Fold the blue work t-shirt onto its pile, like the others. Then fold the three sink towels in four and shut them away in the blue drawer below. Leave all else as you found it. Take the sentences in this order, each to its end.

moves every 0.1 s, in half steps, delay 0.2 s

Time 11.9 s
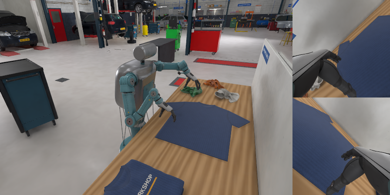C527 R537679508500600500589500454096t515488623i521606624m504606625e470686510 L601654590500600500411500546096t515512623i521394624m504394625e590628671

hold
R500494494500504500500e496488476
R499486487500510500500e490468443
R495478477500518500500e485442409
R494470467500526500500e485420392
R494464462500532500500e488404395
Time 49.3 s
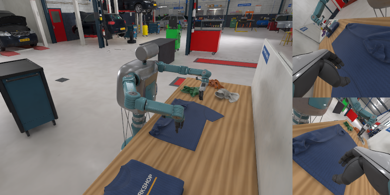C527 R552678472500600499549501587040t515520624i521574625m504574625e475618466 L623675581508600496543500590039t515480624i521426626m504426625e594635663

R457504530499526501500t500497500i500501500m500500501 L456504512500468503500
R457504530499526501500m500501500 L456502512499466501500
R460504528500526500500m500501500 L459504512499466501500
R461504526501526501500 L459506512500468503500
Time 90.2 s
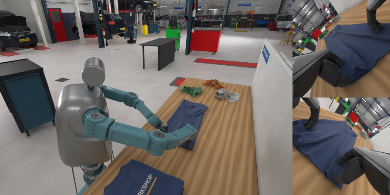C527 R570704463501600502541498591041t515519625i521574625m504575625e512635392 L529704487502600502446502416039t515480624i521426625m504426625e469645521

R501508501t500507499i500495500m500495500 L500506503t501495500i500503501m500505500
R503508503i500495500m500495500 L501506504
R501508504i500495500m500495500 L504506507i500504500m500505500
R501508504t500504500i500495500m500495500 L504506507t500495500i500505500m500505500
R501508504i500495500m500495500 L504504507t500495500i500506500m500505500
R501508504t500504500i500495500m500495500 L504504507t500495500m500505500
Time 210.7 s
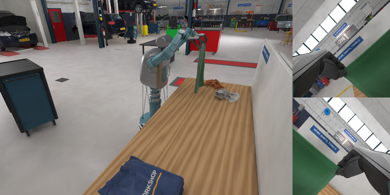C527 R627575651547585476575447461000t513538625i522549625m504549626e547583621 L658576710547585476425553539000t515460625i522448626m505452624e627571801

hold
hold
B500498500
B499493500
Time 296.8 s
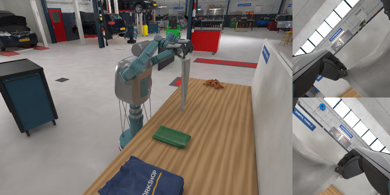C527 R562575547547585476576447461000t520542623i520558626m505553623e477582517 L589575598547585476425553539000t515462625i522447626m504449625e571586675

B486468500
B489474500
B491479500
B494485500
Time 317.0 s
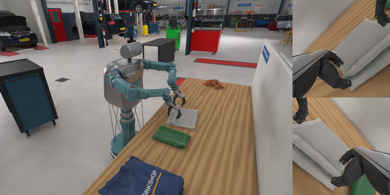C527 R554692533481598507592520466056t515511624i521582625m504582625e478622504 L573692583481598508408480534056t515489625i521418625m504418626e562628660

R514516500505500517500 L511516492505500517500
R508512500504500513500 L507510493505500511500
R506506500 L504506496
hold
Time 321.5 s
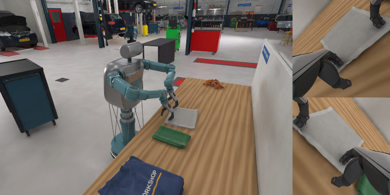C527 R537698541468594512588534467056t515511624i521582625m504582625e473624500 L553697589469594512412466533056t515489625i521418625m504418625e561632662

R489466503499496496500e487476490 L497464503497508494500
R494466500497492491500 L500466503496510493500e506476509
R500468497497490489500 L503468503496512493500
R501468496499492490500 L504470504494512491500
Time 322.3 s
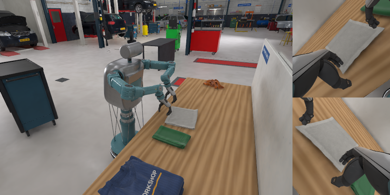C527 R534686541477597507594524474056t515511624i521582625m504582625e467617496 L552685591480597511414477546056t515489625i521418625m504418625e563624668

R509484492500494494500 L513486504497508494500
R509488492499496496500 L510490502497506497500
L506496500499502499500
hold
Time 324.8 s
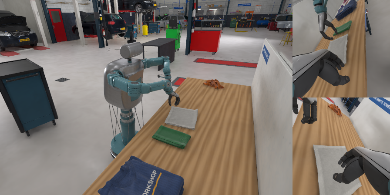C527 R556676557492600498593508535033t515523625i521571625m504571625e481617506 L551679619499600505480495598033t515477625i521430625m504429625e550621712

R521502527501476496500 L482506498499532501500e503494494
R521504530503476497500 L480506494499532501500
R521506530503478497500 L479506490497532500500
R519512529501478499500 L478510488497532500500
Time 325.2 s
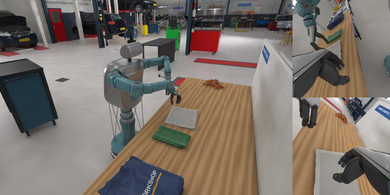C527 R561676563496600498586505551033t515523625i521571625m504571625e485620510 L548680618500600504503496600033t515477625i521430625m504429625e551620712

R519514529501476499500 L476510484499532501500
R521516530501476499500 L475510480499532501500
R521518530501478496500e524516530 L474512475499532501500
R518520530501478496500e524516530 L474514473497532500500
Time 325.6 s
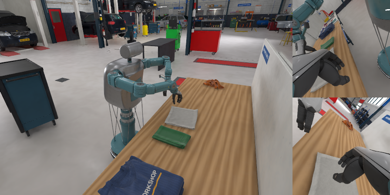C527 R565679569497600499576503565033t515523625i521571625m504571625e490624515 L543682615500600502527498596033t515477625i521430625m504429625e554622707

R516522529501478499500 L472514471497532500500
R517520526501480499500 L474512470500528500500
R514516523501484499500 L478510471500522500500
R511512517501488499500 L482508476499518501500
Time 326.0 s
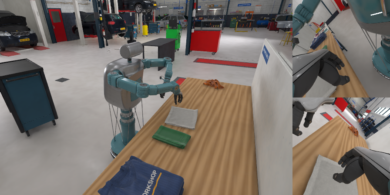C527 R569683575498600500564501577033t515523625i521571625m504571625e495628522 L537684610500600501549499587033t515477625i521430625m504429625e558624698

R505508511501492499500 L488504484497512500500
hold
hold
R500500500
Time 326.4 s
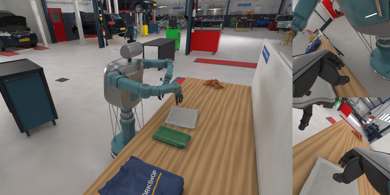C527 R571686578499600500558500581033t515523625i521571625m504571625e496630525 L534686605500600500558500581033t515477625i521430625m504429625e559626693

hold
B501500500
B506496505
B517490513
B529483521
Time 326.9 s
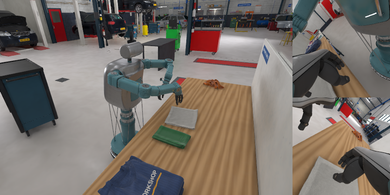C527 R572685578500600500558500581033t515523625i521571625m504571625e497630525 L534686605500600500558500581033t515477625i521430625m504429625e559626693

B539477528
B546473534
B551471537
B552471537
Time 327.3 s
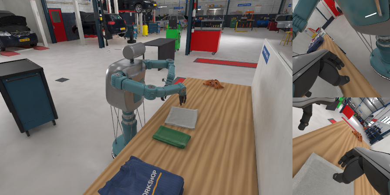C527 R584686574500600500552500585033t515523625i521571625m504571625e516630514 L544686598500600500552500586033t515477625i521430625m504429625e564626687

B549472536
B543475532
B535479526
B526485519
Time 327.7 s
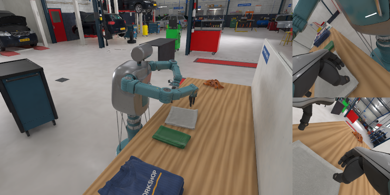C527 R603686569499600500542500591033t515523625i521571625m504571625e542630502 L561686588500600500542500591033t515477625i521430625m504429625e571626679

B514492511
hold
L497498503500500500500
hold
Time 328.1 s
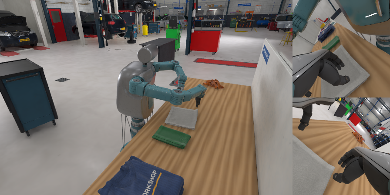C527 R612686567499600500537500593033t515523625i521571625m504571625e552630498 L570686585500600500537500593033t515477625i521430625m504429625e573626676

L501502499
hold
hold
hold
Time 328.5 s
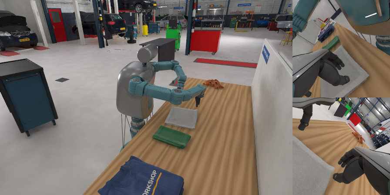C527 R612686568499600500537500593033t515523625i521571625m504571625e551630499 L569686585500600500537500593033t515477625i521430625m504429625e573626676

hold
R499512501 L500512500
R497524503 L499524501
R497540503 L497540500
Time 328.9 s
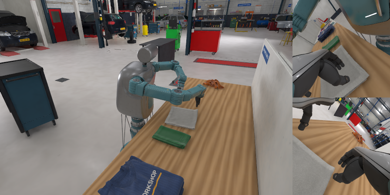C527 R612686568500600500537500593033t515523625i521571625m504571625e551631499 L569687585500600500537500593033t515477625i521430625m504429625e573626676

R497550503 L497550500
R496552501 L499550501
R494546503499498499500 L499544501
R497536503 L497536500
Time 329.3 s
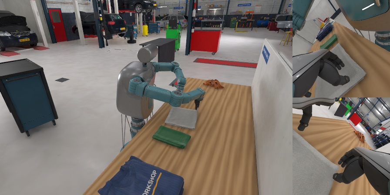C527 R611696568499600500537500593033t515523625i521571625m504571625e550636500 L568696585500600500537500593033t515477625i521430625m504429625e573631676

R499526501 L499526501500498500500
R499514501 L499514501
L500504500
hold
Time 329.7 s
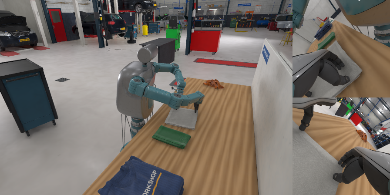C527 R610702569500600500536500593033t515523625i521571625m504571625e550639501 L568702585500600500536500593033t515477625i521430625m504429625e572634675

hold
R500504500 L500502500
R500508500 L500508500
R500510500 L500512500
R499510499 L500510500
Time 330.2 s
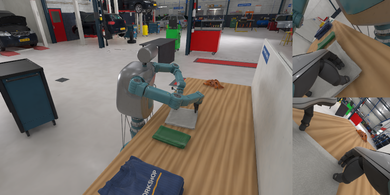C527 R610702569500600500536500593033t515523625i521571625m504571625e550640502 L568703585500600500536500593033t515477625i521430625m504429625e572634675

R500506500 Lt500500499
R500504500 L499504501500502500500
R500504500
R500506500 L500506500500500500500t500499500i500499501m500499501
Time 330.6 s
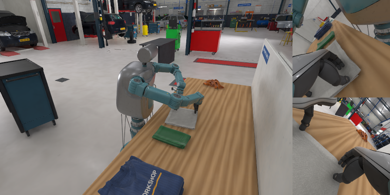C527 R610703569500600500536500593033t515523625i521571625m504571625e550641502 L568703585500600500537500593033t515478624i521430625m504430625e572635675

hold
Ri500500501
L501504501i500498500
Ri500501501m500500501 Li500497500
hold
Lt500499500m500498501
hold
R499506499t500504500i500496500m500497500 Lt500497500i500502500m500502500
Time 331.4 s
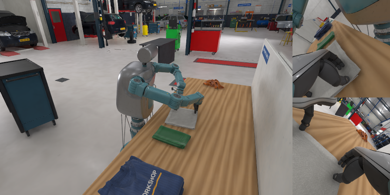C527 R610703569500600500536500593033t515523625i521570626m504570626e550641502 L568703585500600499537500593033t515477624i521429625m504429625e572635675

Rt500506500i500493500m500494500 L499504499t500495500i500505500m500505500
R499506496
R499506493t500506500i500492500m500494500 L499506499t500495500i500505500m500505500
R499506493t500506499i500492499m500494499 L500506497t500496500i500505500m500505500
R497508494t500506499i500492499m500494499 L500506497t500495500i500505500m500505500
R497508494t500506499i500492499m500494499 L499506499t500495500i500505500m500505500
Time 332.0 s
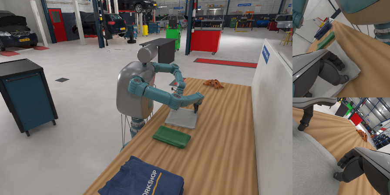C527 R610703568500600500536500593021t515527625i521563626m504564626e549641501 L568703585500600499537501593024t515473624i521434625m504434625e572635674

R497506494t500505500i500493500m500495500 L499506499t500495500i500506500m500506500
R499506493t500505500i500493499m500495500 L499506499t501494500i500506500m500506500
R499508493t500506500i500492499m500495500 L499506496t501494500i500506500m500506500
R499508493t500507499i500491498m500494499 Lt501493499i500507499m500506499
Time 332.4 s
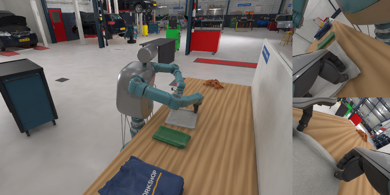C527 R609703568500600500536500593013t515530625i521557627m504559625e549641500 L567703584500600499537501593015t514470625i521440626m504439626e573635674

R499508493t500508499 L499506499t501492499i500507499m500507499
R497508491t500503499m500494499 L499506499t501497499i500507499m500507499
R497508491i499497499 L497506497i500507499
Rm500494500 Li500507499m500501499
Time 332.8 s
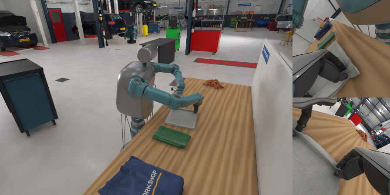C527 R609703567500600500536500593006t515533625i522553626m504555625e549641499 L567703583500600499537501593007t515467625i521445626m504444626e573635673

R500508494t501510498i499494498m501498499 L500506500t501495499i500504499m500502499
R500508494t503525491i498484493m501493496 Lt502481494i499510496m500506497
Rt505537483i497476488m501489493 Lt504467487i498518491m501511495
Rt506540479i497472485m501487492 Lt506457479i497524486m501514492
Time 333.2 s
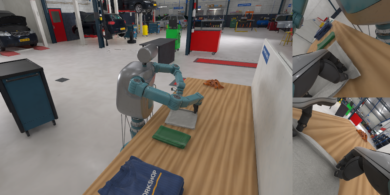C527 R609703567500600500536500593005t515533625i521552626m504553626e549641499 L567703582500600499537501593006t514470625i521450626m504446626e573636672

Rt506538480 Lt506457479m501513493
Rt505537481
hold
Ri496474486m496488494 L499506501
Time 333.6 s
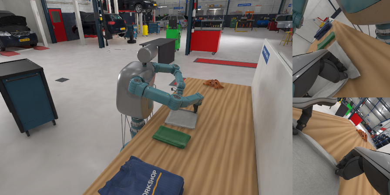C527 R609703566500600500536500593000t516537624i522550626m508553625e549641499 L567703582500600499537500593002t515466625i521449626m507450624e573635672

R500508497
R499502496500500500500m498487493 L499500499503500500500i497526486
R499490493503500500500t505537480i496473485m502487493 L497490497506500500500
R497476489504500499500 L494474491507500499500
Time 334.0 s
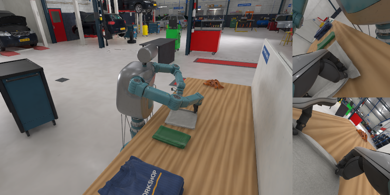C527 R609703566500600500536500593000t516537624i522550626m502551625e549641498 L567703582500600500537500593001t515466625i521449626m506450625e574635672

R495460483506502497500 L493460484509500497500
R492452477506500497500 L490454479510500496500
R491450470509500497500 L489452472513500496500
R488454464509500497500 L488454467513500496500
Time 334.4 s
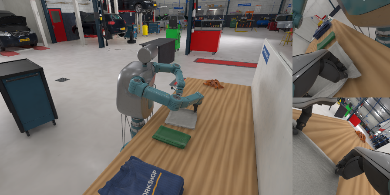C527 R608697564501600503537496593000t517538624i522551626m508552625e547638492 L566697580502600505537494593001t515466625i521449626m506450625e577631668

R487458460509500497500 L487458463510500496500
R485462459507500499500 L484462460510500496500
R484468457507500499500e474486453 L482468459510500496500e520468437
R484472454509500497500 L482474456511500497500
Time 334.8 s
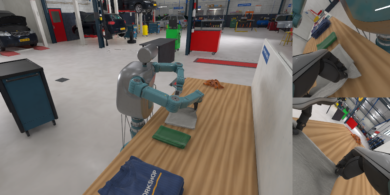C527 R605688556503599509537490592000t517538624i522551626m508552625e542636482 L563687573505599513536486592001t515466625i521449626m506450625e581626657

R482476453509498497500 L482476456513500496500
R482480453507498496500 L481480454511500495500
R484484454507500496500 L482484456510500496500i497526486
R485490459507500499500 L485490462509500497500
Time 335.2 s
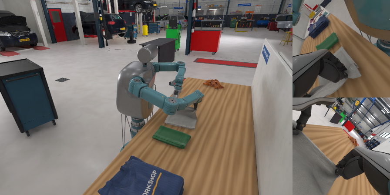C527 R601682547505599515536484592000t517538624i522551626m508552625e536635472 L560682564508597522536477590001t515466625i521450626m506450624e584620642

R489494469506500500500 L488494470506500497500
R493498481 L492496480t506459479m499512494
R497500491501500499500 L496498493501500499500
hold
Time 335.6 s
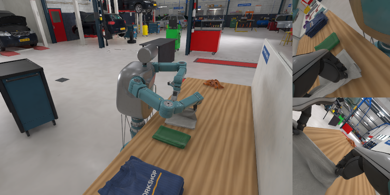C527 R599680540507598519536480591000t517538624i522551626m508552625e530636467 L557680557510596527535471589001t515466625i521450626m506451624e584618632

Lt506458479i497526486m502512494
Li497527486
hold
L500500500i497527485m503512493
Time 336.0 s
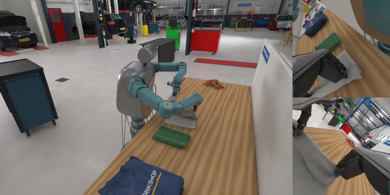C527 R598680539507598520536479591000t517538624i522551626m508552625e530636467 L557679557511595528535470589000t514466625i521450626m503452624e584618632

Lt507456478
hold
hold
R496502490501500499500 L497502489503500500500
R491504476504500499500 L491506476504500499500
